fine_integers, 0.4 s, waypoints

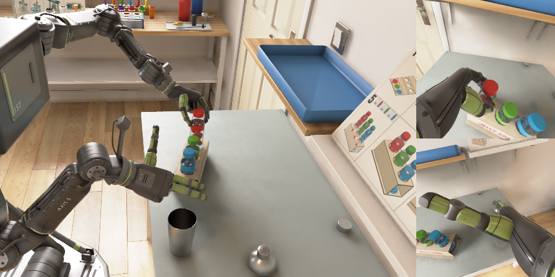R 483 -103 956, 20 67 -71, 96 -29 0, 96, tips 123 4 33, 26 143 97, 4 153 102, -10 38 59, -27 36 54. L 531 248 921, 39 -59 -71, -84 -55 0, 40, tips 15 -18 124, 24 -72 125, 6 -74 125, -10 -43 56, -22 -42 51. Base. Camera 578 -835 1610, -1 82 -57, 99 7 9
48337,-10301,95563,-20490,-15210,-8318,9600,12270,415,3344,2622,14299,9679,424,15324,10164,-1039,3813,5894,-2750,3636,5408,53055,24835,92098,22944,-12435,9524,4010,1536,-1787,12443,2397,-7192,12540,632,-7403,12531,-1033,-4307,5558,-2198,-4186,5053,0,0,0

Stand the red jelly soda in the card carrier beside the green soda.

48346,-10394,95548,-20489,-15211,-8323,9600,12221,370,3331,2570,14311,9689,427,15326,10160,-1038,3816,5887,-2728,3648,5420,53041,24836,91653,22835,-12600,9487,2553,1761,-3892,11994,2269,-6068,12278,592,-6560,12289,-1056,-4336,5547,-2155,-4185,5043,-22,-44,0
